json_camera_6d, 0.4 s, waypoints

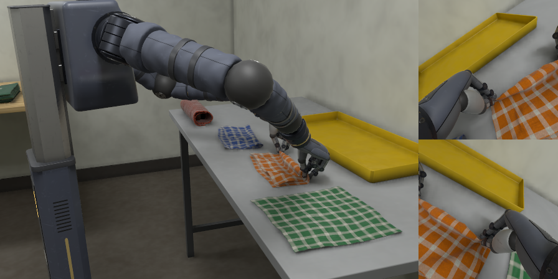R 285 96 1272, -5 86 51, 95 -12 30, 0, tips 15 39 125, 24 48 125, 6 50 125, -10 43 56, -22 41 51. L 240 31 1469, 5 99 10, -99 6 -10, 0, tips 14 -41 124, 25 -49 125, 6 -53 125, -10 -43 56, -22 -42 51. Base. Camera 530, -4 -95 -32
{"right": {"position": [0.285, 0.096, 1.272], "rotation": [-0.314, -0.496, 0.810, 0.948, -0.118, 0.296], "gripper": 0.000, "thumb": [0.015, 0.039, 0.125], "index": [0.024, 0.048, 0.125], "middle": [0.006, 0.050, 0.125], "ring": [-0.010, 0.043, 0.056], "little": [-0.022, 0.041, 0.051]}, "left": {"position": [0.240, 0.031, 1.469], "rotation": [0.108, 0.097, -0.989, -0.993, 0.058, -0.102], "gripper": 0.000, "thumb": [0.014, -0.041, 0.124], "index": [0.025, -0.049, 0.125], "middle": [0.006, -0.053, 0.125], "ring": [-0.010, -0.043, 0.056], "little": [-0.022, -0.042, 0.051]}, "base": [0.000, 0.000, 0.000]}

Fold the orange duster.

{"right": {"position": [0.289, 0.099, 1.272], "rotation": [-0.317, -0.493, 0.810, 0.948, -0.136, 0.288], "gripper": 0.000, "thumb": [0.021, 0.083, 0.099], "index": [0.017, 0.027, 0.114], "middle": [0.004, 0.031, 0.113], "ring": [-0.011, 0.043, 0.056], "little": [-0.021, 0.041, 0.052]}, "left": {"position": [0.243, 0.033, 1.473], "rotation": [0.107, 0.101, -0.989, -0.992, 0.070, -0.100], "gripper": 0.000, "thumb": [0.021, -0.081, 0.100], "index": [0.016, -0.028, 0.114], "middle": [0.004, -0.033, 0.113], "ring": [-0.011, -0.043, 0.056], "little": [-0.021, -0.041, 0.052]}, "base": [0.000, 0.000, 0.000]}
